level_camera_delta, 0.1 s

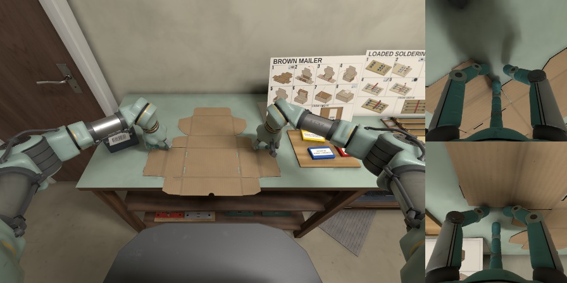R 212 591 501, 0 96 28, -87 -14 48, 29, tips 0 -23 146, 19 12 146, -20 12 147. L -218 592 503, 0 96 28, 0 -28 96, 29, tips 0 23 147, 19 -10 146, -19 -10 146. Base. Head 0 49. Camera 1459, 0 75 66, 100 0 0

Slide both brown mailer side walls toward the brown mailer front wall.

R500501461499500500501t500499500i501500500m500500500 L500503460499500500504t500500500i502497501m499496501 B500500500
